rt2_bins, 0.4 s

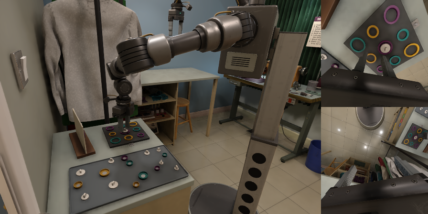R 457 -26 488, 0 0 -100, 0 100 0, 110. L 478 421 61, 1 0 -100, 8 -100 0, 40. Base. Camera -74 1021 504, 47 -80 -38, -85 -52 3

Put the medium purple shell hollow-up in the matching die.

0 128 128 128 128 128 128 0 80 184 129 127 128 80 163 128 128 128
